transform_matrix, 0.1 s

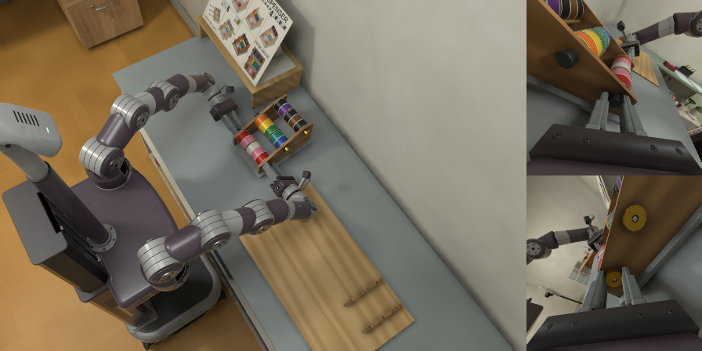R 552 -9 59, 0 99 -14, 73 -9 -68, 29. L 538 188 59, 7 -95 -30, -94 -17 30, 24. Base. Camera 86 -603 1548, 26 35 -90, 83 -55 2
right matrix: 0.687 0.726 -0.004 0.552 0.102 -0.091 0.991 -0.009 0.719 -0.681 -0.137 0.059; gripper: 0.029
left matrix: 0.339 -0.938 0.070 0.538 -0.265 -0.166 -0.950 0.188 0.903 0.303 -0.305 0.059; gripper: 0.024
base: 0.000 0.000 0.000

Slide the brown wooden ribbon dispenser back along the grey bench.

right matrix: 0.687 0.727 0.017 0.583 0.092 -0.111 0.990 0.003 0.721 -0.678 -0.143 0.060; gripper: 0.000
left matrix: 0.337 -0.936 0.098 0.570 -0.270 -0.195 -0.943 0.198 0.902 0.291 -0.319 0.056; gripper: 0.000
